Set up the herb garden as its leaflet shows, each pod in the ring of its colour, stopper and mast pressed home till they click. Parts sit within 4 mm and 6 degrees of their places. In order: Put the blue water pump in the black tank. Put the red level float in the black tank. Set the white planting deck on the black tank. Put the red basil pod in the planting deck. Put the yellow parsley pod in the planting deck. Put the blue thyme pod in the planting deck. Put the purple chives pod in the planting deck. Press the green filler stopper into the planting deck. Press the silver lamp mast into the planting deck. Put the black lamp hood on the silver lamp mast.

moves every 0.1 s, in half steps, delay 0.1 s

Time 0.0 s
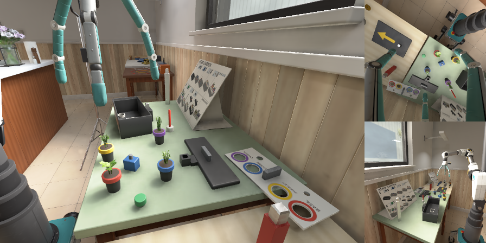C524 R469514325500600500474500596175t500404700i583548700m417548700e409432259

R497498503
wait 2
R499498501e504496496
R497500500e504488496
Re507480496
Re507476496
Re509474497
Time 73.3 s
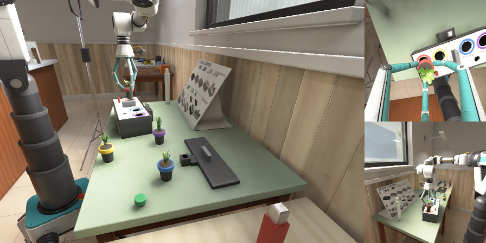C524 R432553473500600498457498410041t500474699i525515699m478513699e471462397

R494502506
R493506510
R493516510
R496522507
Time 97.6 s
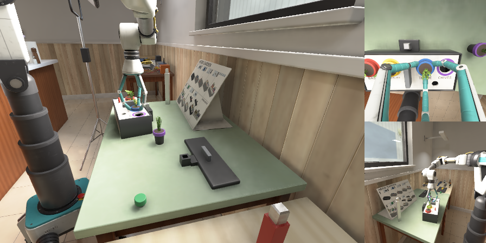C524 R449566437499600498490498401042t500474699i523514699m476515699e468462358

Rt500499500i501501500m499501500
Rt500499500i502501499m499501499
Rt500498500m498501500
Rt500497500i502501500m498501500
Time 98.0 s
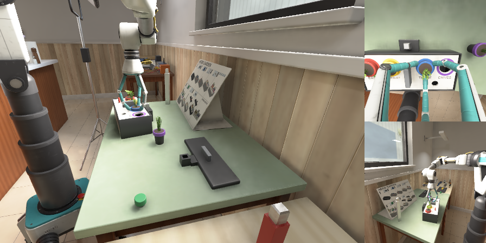C524 R449566437499600498490498401047t500471699i525515699m473516699e468462358

Ri502501500
R497486500t500498500i502501500
R497466500
R497434500t500494501i505502501m495502500
R497398497t500494501i506503501m495503500e492458472
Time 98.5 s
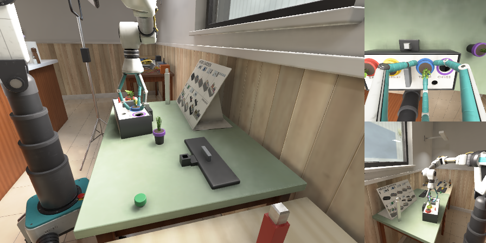C524 R449563437499600498490498401052t500468699i528517699m472517700e467461357

R504380487t500495500m496502500
R512378472i502501500
R526402447500498500500
R547432422
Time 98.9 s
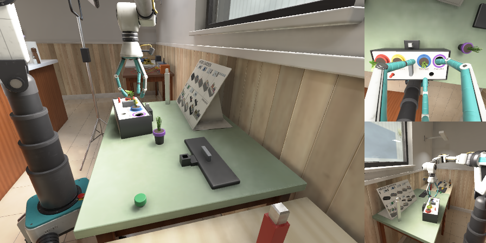C524 R450548436499600499490498401063t500462699i533519700m467519699e466455352

R567468402501498499500
R581500388
R590524386
R591542387499498499500
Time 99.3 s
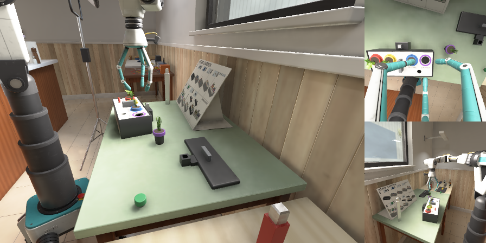C524 R459540422500600500491500400064t500461699i533519700m467519699e457455335

R584550400
R572552414
R555548436
R536540457
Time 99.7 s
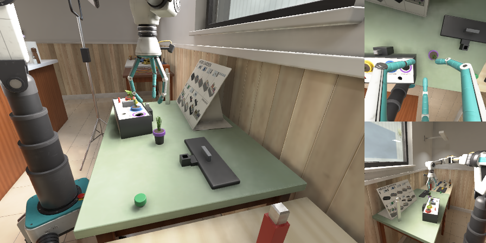C524 R473548405500600500492499400064t500461699i533519700m467519699e448459322

R519528476501500499500
R507516490
hold
hold
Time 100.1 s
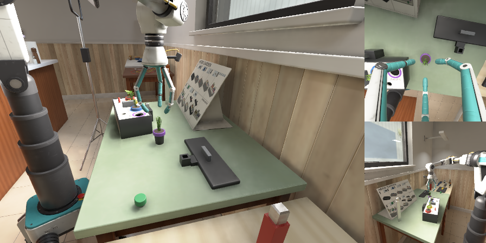C524 R478553400500600500492500400064t500461699i533519700m467519699e446460319

hold
hold
R496514501
R496534501e510498507
R497562503
